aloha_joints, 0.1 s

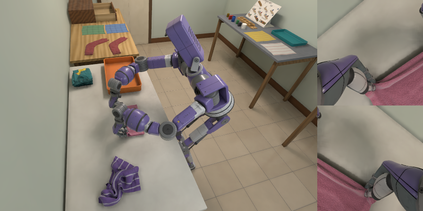R joints 106 28 -78 76 72 -88 46, 566 -112 30, -53 0 -85, 85 0 -53, 0, tips 15 36 125, 21 51 126, 4 52 125, -13 47 122. L joints 99 24 -65 74 62 -95 44, 566 99 30, -53 0 -85, -85 0 53, 0, tips 15 -38 125, 22 -51 126, 4 -50 125, -13 -47 121. Torso joints 344. Base. Camera 619 855 1034, -23 -66 -71, -96 28 5
[1.731, 0.417, -1.134, 1.300, 1.083, -1.653, 0.766, 0.00, 0.015, -0.038, 0.125, 0.022, -0.051, 0.126, 0.004, -0.050, 0.125, -0.013, -0.047, 0.121, 1.854, 0.489, -1.356, 1.318, 1.251, -1.528, 0.805, 0.00, 0.015, 0.036, 0.125, 0.021, 0.051, 0.126, 0.004, 0.052, 0.125, -0.013, 0.047, 0.122, 0.344, 0.000, 0.000, 0.000]

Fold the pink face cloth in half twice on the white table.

[1.731, 0.402, -1.137, 1.267, 1.076, -1.641, 0.749, 0.00, 0.019, -0.075, 0.106, 0.019, -0.030, 0.115, 0.005, -0.042, 0.120, -0.013, -0.047, 0.122, 1.853, 0.474, -1.356, 1.282, 1.248, -1.520, 0.786, 0.00, 0.020, 0.074, 0.106, 0.019, 0.029, 0.115, 0.005, 0.041, 0.121, -0.013, 0.047, 0.122, 0.344, 0.000, 0.000, 0.000]
